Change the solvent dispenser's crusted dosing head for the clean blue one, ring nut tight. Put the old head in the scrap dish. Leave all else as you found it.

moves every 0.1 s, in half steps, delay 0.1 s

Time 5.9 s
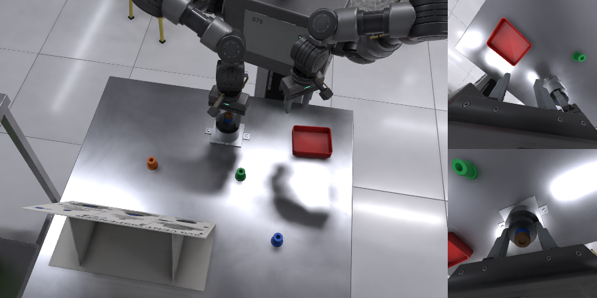C557 R511788461500600500406500533053e463693494 L559765458500600500409500458050e622675453

hold
hold
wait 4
R500500500500500500514
R500500500500500500511
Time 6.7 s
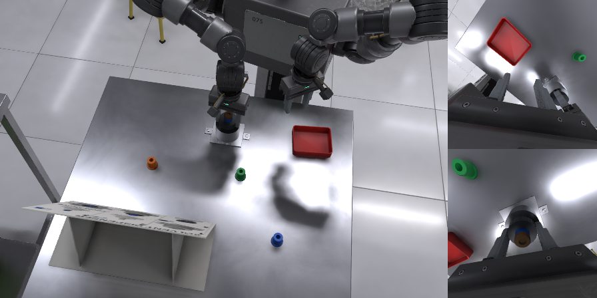C557 R511788461500600500406500533058e463694494 L560765458500600500409500458050e622675453

hold
hold
R500500500500504500500
R501496502500540500500
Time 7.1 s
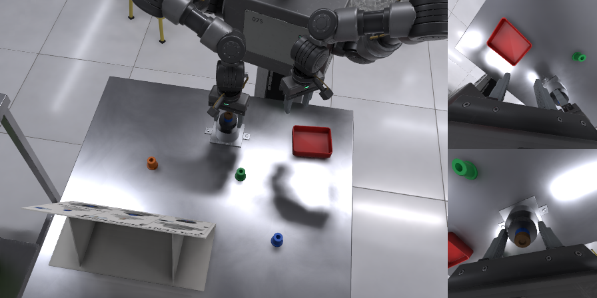C557 R511788461500600500406500533064e463694494 L560765458500600500409500458050e622675453

R499494503500584500500
R499496503501610502500
R498500501501614502500
R500500500500616500500e497510495
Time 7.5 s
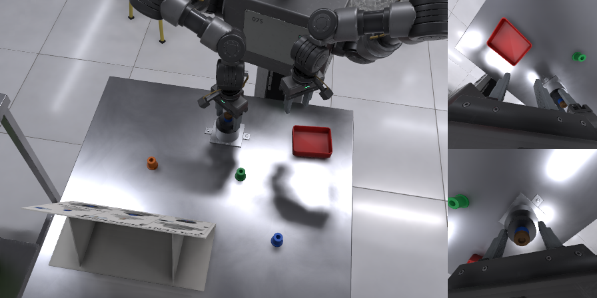C557 R511787462500600501448499585064e461696492 L559765458500600500409500458050e622675453

R500500500498616501500
R500500500498616501500
R501500502500616500500
R500500500500616500500
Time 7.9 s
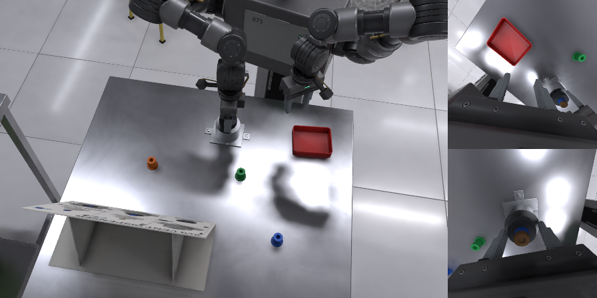C557 R511788462500600500527500596064e460698491 L560765458500600500409500458050e622675453

R500500500500616500500
R500500500500618500500e497510495
R500500500500616500500
R500502500500616500500e505490504
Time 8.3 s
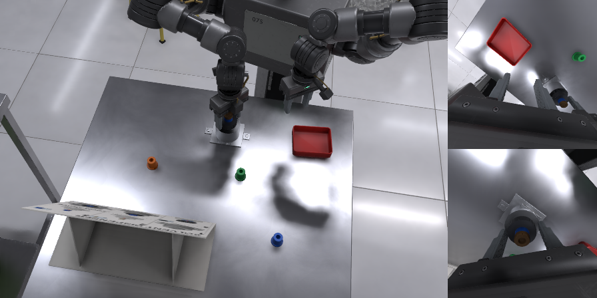C557 R511788462500600500589500546064e459701490 L560765458500600500409500458050e622675453

R500502500500616500500
R500500500501616502500
R501500502500616500500e497510495
R500500500500614500500e501498502
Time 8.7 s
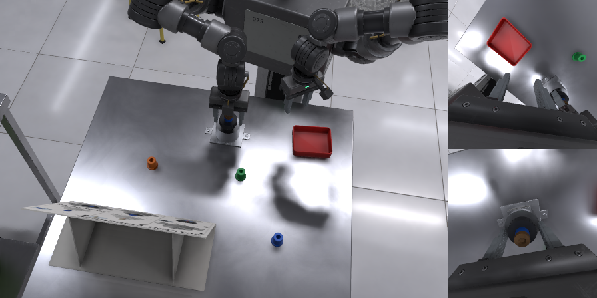C557 R511788462500600500594500467064e459701490 L560765458500600500409500458050e622675453

R500500500500616500500e504488507
R500500500500618500500
R501500502500616500500
R500502500500616500500e497510495
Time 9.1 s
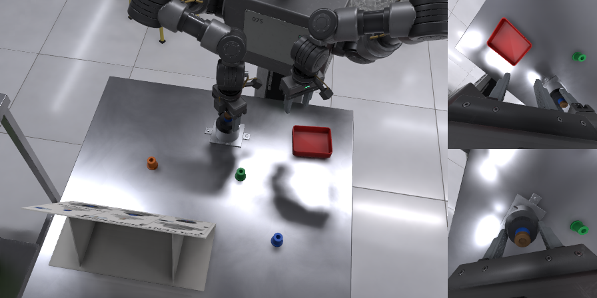C557 R511788462500600500540500408064e459701490 L560765458500600500409500458050e622675453

R497502499501616502500e507492503
R500500500501616502500e508488504
R501500502500616500500
R501500502500614500500
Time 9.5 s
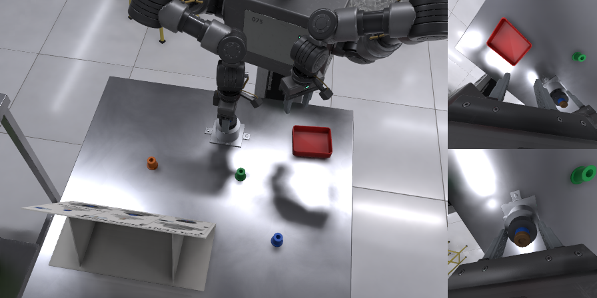C557 R511788462500600500460500408064e459700490 L560765458500600500409500458050e622675453

R498500501500614500500e494510494
R499500498500616500500e502492503
R500500500500612500500e504488507
R501500502500574500500
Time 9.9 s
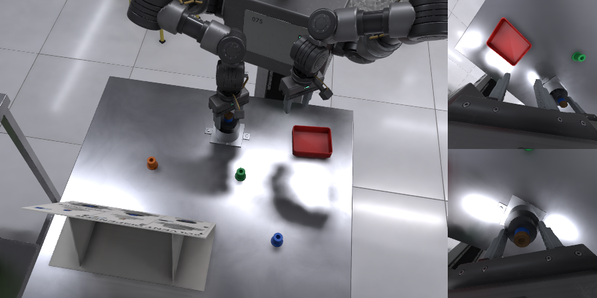C557 R511788462500600500406500465064e459700490 L559765458500600500409500458050e622675453

R501500502500532500500
hold
R500500500500500500478
R500500500
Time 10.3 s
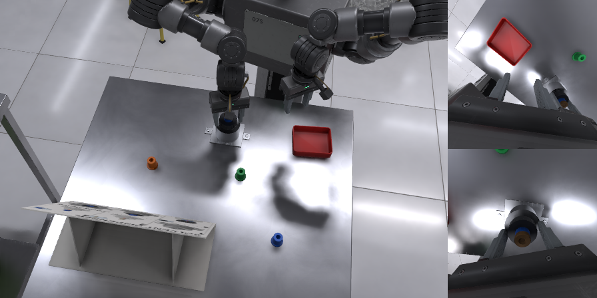C557 R511788462500600500402500479064e459701490 L559765458500600500409500458050e622675453

hold
hold
R500500500500494500500
R500500500500458500500
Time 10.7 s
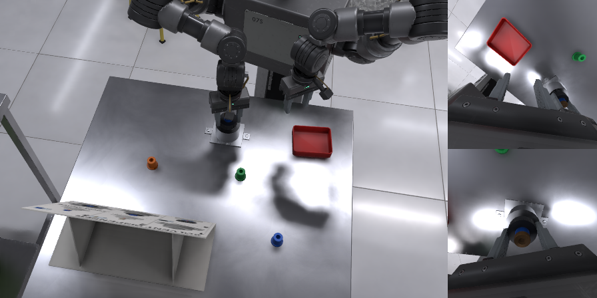C557 R511788462500600500402500478053e459701490 L559765458500600500409500458050e622675453

R500500500500416500500e503488505
R500500500500390500500
R501500502500382500500
R501500502500382500500e507486507
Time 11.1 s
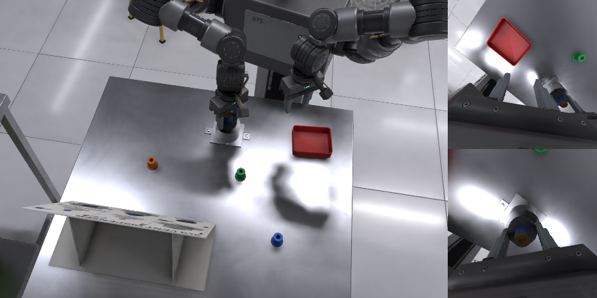C557 R511788462500600500431500428053e460699491 L559765458500600500409500459050e622675453

R501500502500382500500
R501500502500382500500
R501500502500382500500e510484508
R501500502500382500500
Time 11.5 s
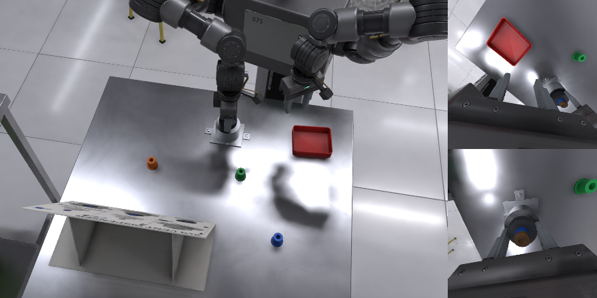C557 R511788461500600500516500401053e461695493 L559765458500600500409500458050e622675453

R501500502500382500500
R502500503500384500500e510486508
R502500503500384500500
R502500503500384500500
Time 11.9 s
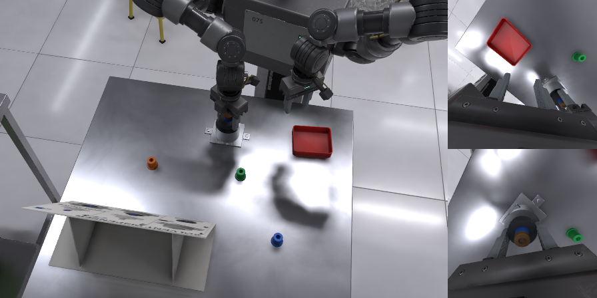C557 R511788461500600500583500445053e463693494 L559765458500600500409500458050e622675453

R502500503500382500500e512486507
R501500504500382500500
R501500504500380500500
R501500504500382500500e513486508
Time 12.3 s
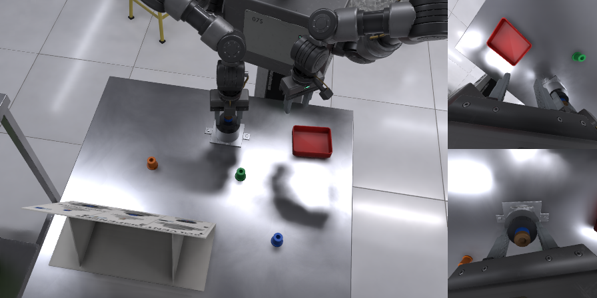C557 R511788461500600500597500524053e465690495 L560765458500600500409500458050e622675453

R499500503500382500500
R499500503500384500500
R499500503500384500500e513486508
R499500503500384500500
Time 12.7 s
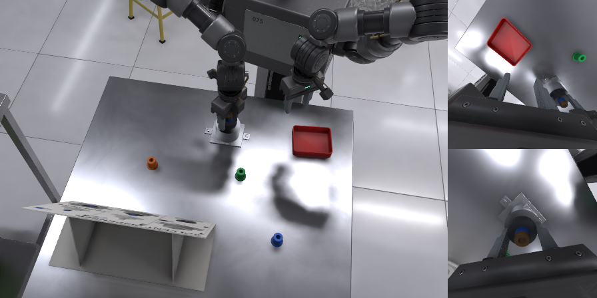C557 R511788461500600500548500588053e468687497 L560765458500600500409500458050e622675453

R499500503500384500500
R499500503500382500500
R499498503500382500500e517484511
R498496501500382500500
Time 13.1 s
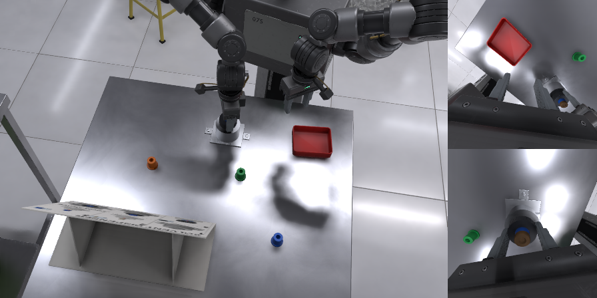C557 R511788462500600500468500595053e470685499 L559765458500600500409500458050e622675453

R498496501500382500500
R498494501500382500500
R498494501500390500500e518484512
R500494500500424500500
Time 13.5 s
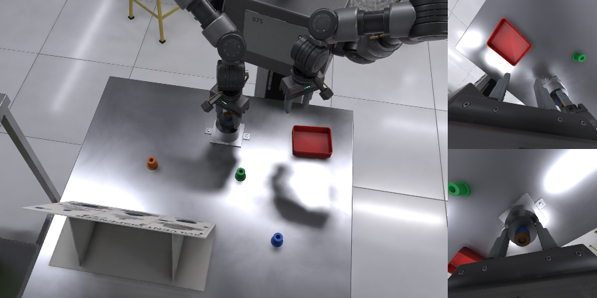C557 R511788462500600500409500541053e473682500 L559765458500600500409500458050e622675453

R500494500500468500500
hold
hold
hold
R501500502500500500500
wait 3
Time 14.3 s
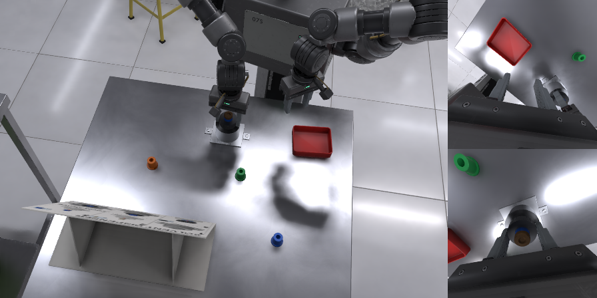C557 R511788462500600500404500528053e474681501 L559765458500600500409500458050e622675453

R501500502500500500514
R501500502500500500511
hold
hold
hold
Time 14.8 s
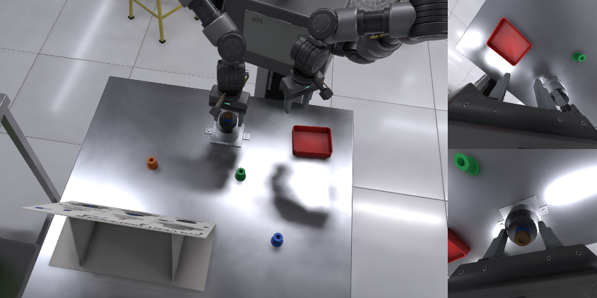C557 R511788462500600500404500528064e474681501 L560765458500600500409500458050e622675453

L500500500
R499498498500514500500
R499496498500556500500
R500496500500594500500
R500498500500612500500e487510494
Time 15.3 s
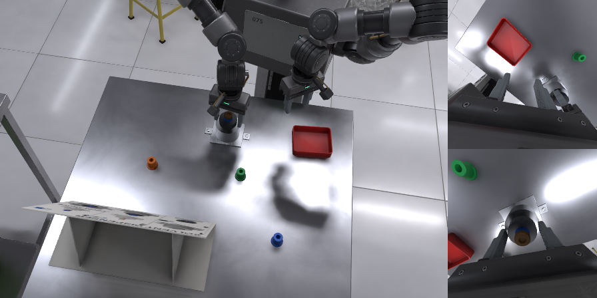C557 R511787462500600500414500551064e472683500 L560765458500600500409500458050e622675453

R500500500500616500500
R500500500500616500500
R500500500500614500500e488510493
R500500500500614500500
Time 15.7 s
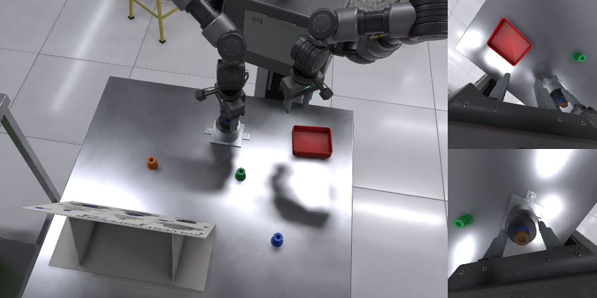C557 R511787462500600500478500597064e470685499 L560765458500600500409500458050e622675453

R498500501498614501500
R501502502500616500500
R500502500500616500500e490512492
R500500500500616500500
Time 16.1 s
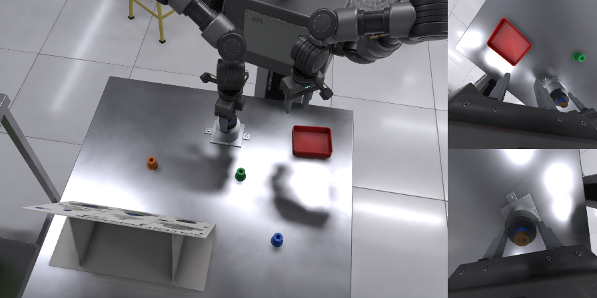C557 R511787462500600500547500588064e467687497 L560765458500600500409500458050e622675453

R500500500500616500500
R500502500500614500500
R500502500500616500500e493512493
R500502500500616500500
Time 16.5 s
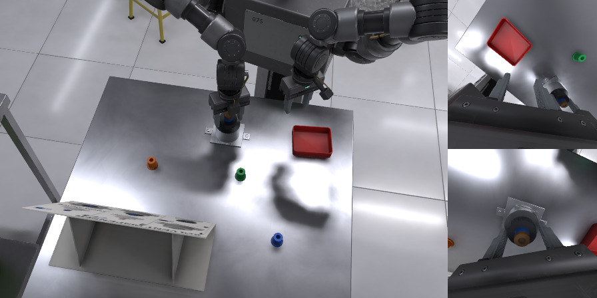C557 R511788462500600500599500517064e465691495 L560765458500600500409500458050e622675453

R500500500501616502500
R501500502500616500500e493512493
R499500503500614500500
R498502501500616500500
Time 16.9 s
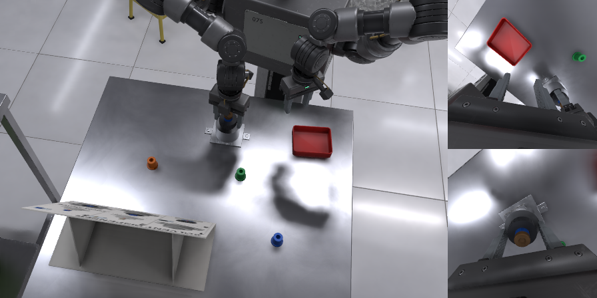C557 R511788462500600500586500448064e463692494 L560765458500600500409500458050e622675453

R500502500500616500500
R500502500500616500500e496512493
R500500500500616500500
R500500500500616500500
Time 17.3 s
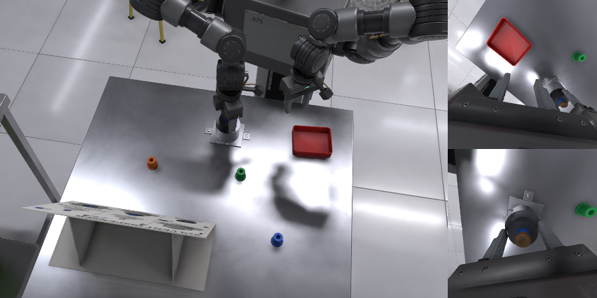C557 R511788462500600500510500401064e461696493 L560765458500600500409500458050e622675453

R500500500500614500500e496512493
R500502500502614499500
R500502500502616499500
R500500500500616500500e496512493
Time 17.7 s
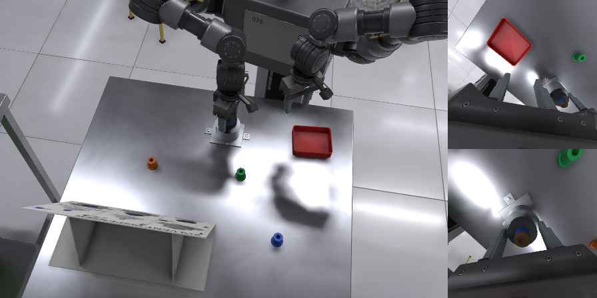C557 R511788462500600500435500424064e460699491 L560765458500600500409500458050e622675453

R500500500500604500500
R501500502500562500500
R501500502500524500500
hold
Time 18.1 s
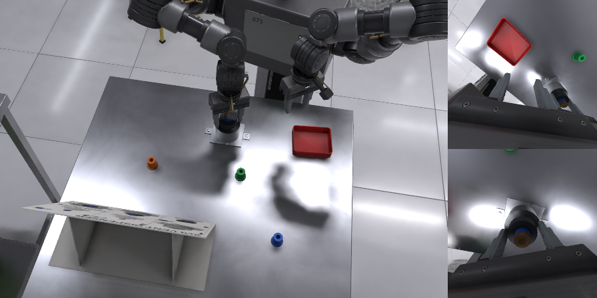C557 R511788462500600500404500472064e459700490 L560765458500600500409500458050e622675453

R500500500500498500477
R500500500500498500500
hold
hold
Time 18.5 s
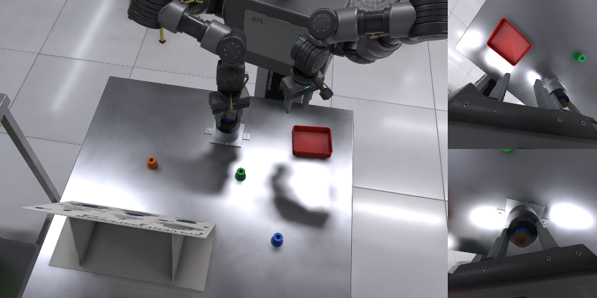C557 R511788462500600500404500473053e459700490 L560765458500600500409500458050e622675453

R500500500500486500500
R500500500500446500500
R500500500500406500500e506488506
R501500502500386500500
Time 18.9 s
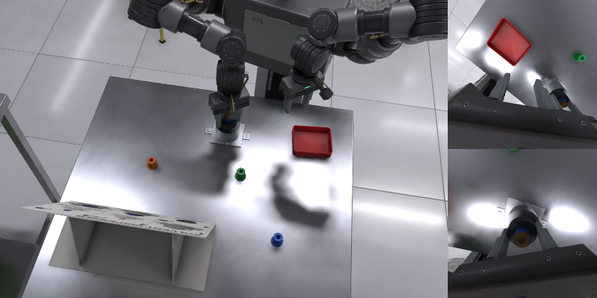C557 R511788462500600500409500458053e459700490 L560765458500600500409500458050e622675453

R501500502500384500500
R501500502500384500500e508484509
R501500502500382500500
R501500502500382500500
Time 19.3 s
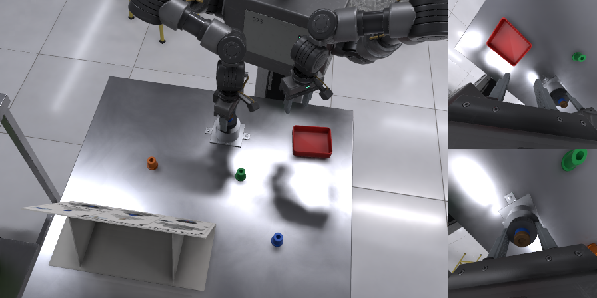C557 R511788462500600500468500405053e460697492 L559765458500600500409500458050e622675453

R501500502500382500500
R501500502500384500500e512484507
R501500502500384500500
R501500502500382500500
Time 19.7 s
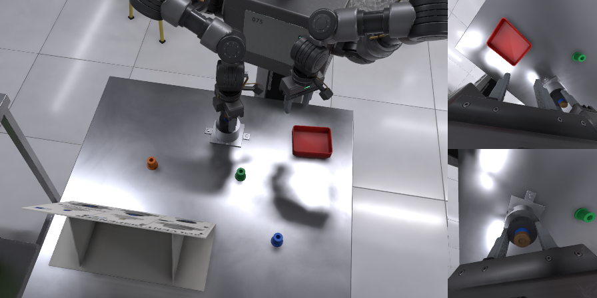C557 R511788461500600500556500417053e463694494 L559765458500600500409500458050e622675453

R502500503500382500500e510486508
R502500503500382500500
R502500503500384500500
R501500504500382500500e510486508
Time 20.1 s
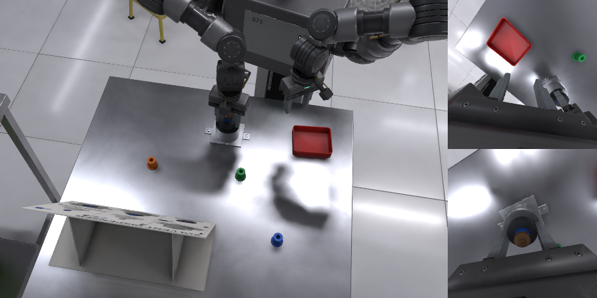C557 R511788461500600500599500485053e464691495 L559765458500600500409500458050e622675453

R499500503500382500500
R499500503500384500500
R499500503500382500500e513486508
R499500503500382500500
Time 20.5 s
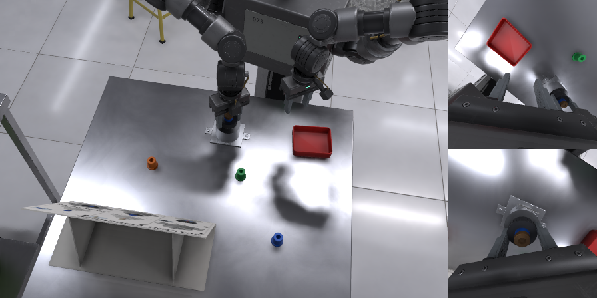C557 R511788461500600500578500563053e467688496 L560765458500600500409500458050e622675453

R499500503500384500500
R499500503500382500500e513486508
R499500503500382500500
R499498503500382500500
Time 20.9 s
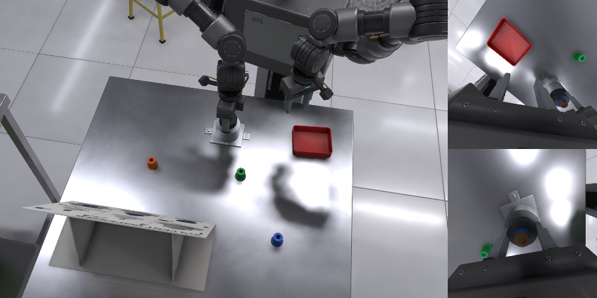C557 R511788461500600500517500599053e469686498 L560765458500600500409500458050e622675453

R498498501500384500500e514486510
R498496501500384500500
R498494501500384500500
R498494501500384500500
